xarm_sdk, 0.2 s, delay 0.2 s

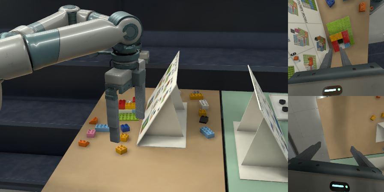R 713 -5 1131, 0 0 -100, 0 100 0, 128. L 383 666 936, 0 0 -100, -96 -27 0, 31. Base. Camera 1147 -775 1604, -41 82 -40, 90 44 -2
right.set_servo_cartesian([713.1, -5.3, 1131.3, -179.9, -0.1, 179.9])
right.set_gripper_position(850)
left.set_servo_cartesian([382.8, 665.8, 935.7, -179.9, 0.0, -74.5])
left.set_gripper_position(207)
base.move(0.0, 0.0, 0.0)

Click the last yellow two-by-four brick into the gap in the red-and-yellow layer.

right.set_servo_cartesian([712.9, -5.3, 1133.7, -179.9, -0.1, 180.0])
left.set_servo_cartesian([383.2, 666.3, 939.6, -179.9, -0.1, -75.0])
base.move(0.0, -0.1, 0.0)
